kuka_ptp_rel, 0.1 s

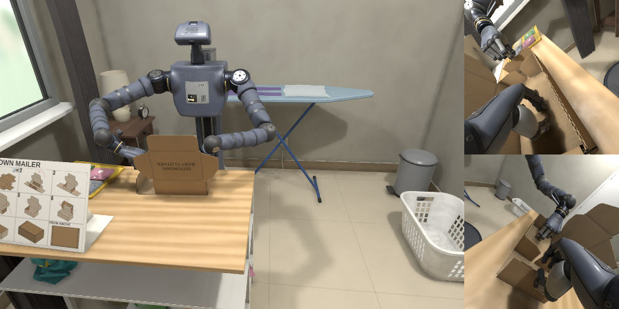R joints 68 51 -78 85 125 -62 -74, 521 -168 80, -1 23 -97, -5 97 23, 3, tips 18 34 106, 18 61 107, 6 43 71, -10 40 64, -21 39 58. L joints 49 29 -57 92 78 -69 -40, 503 42 17, 1 -1 -100, -5 100 -1, 21, tips 15 -29 123, 23 -64 125, 6 -65 125, -10 -41 60, -21 -40 54. Torso joints 621. Base. Camera 1597 386 745, -87 -13 -47, -12 99 -3

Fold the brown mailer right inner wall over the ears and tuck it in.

R: PTP_REL {A1 1.25, A2 1.56, A3 0.17, A4 0.67, A5 0.57, A6 -1.36, A7 0.21}
R: GRIP(6.8)
L: GRIP(22.2)
L: SET_thumb({thumb_x 0.0, thumb_y 1.4, thumb_z 0.1})
L: SET_index({index_x -0.1, index_y -1.2, index_z -0.7})
L: SET_little({little_x -0.5, little_y -0.2, little_z 1.0})
